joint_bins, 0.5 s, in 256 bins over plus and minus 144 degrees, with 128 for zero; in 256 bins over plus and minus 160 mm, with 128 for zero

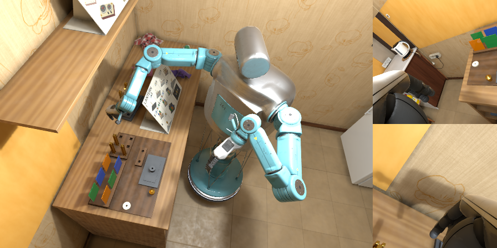R joints 100 43 -114 78 62 -83 112, 571 -400 205, -1 0 -100, 34 -94 0, 17, tips 15 24 124, 15 69 125, 7 43 74. L joints 84 44 -51 140 69 -115 80, 376 171 387, 0 0 -100, -100 0 0, 96, tips 15 12 123, 21 -106 124, 4 -106 125. Torso joints 378. Base. Camera 807 391 1271, -41 -41 -82, -77 63 7

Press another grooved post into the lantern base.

123 124 126 122 125 142 118 46 128 128 128 128 128 128 128 128 128 128 128 128 128 128 128 128 255 128 128 128 128 128 128 128 128 128 128 128 128 128
